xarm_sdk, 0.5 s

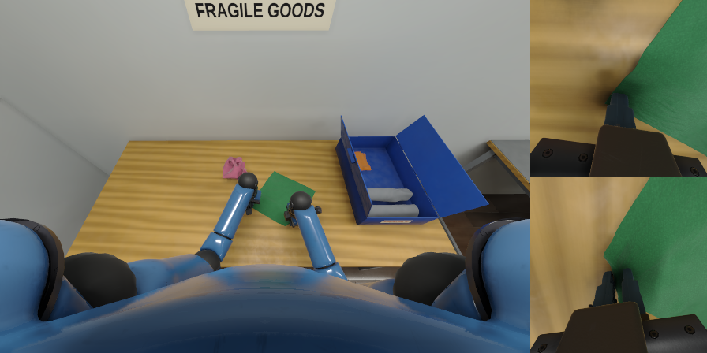R 359 -128 20, 0 0 -100, 98 22 0, 14. L 447 67 14, 0 1 -100, -17 -99 -1, 0. Base. Head 0 58. Camera 99 0 830, 53 0 -85, 0 -100 0
right.set_servo_cartesian([359.5, -127.6, 20.0, -179.9, -0.1, 102.6])
right.set_gripper_position(124)
left.set_servo_cartesian([447.2, 67.2, 13.7, -179.6, 0.0, -9.9])
left.set_gripper_position(0)
base.move(0.0, 0.0, 0.0)
head.move(-0.1, 57.9)

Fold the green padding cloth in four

right.set_servo_cartesian([340.8, -132.2, 20.4, -179.9, 0.0, 102.7])
right.set_gripper_position(212)
left.set_servo_cartesian([446.3, 68.2, 11.4, -179.6, 0.0, -9.9])
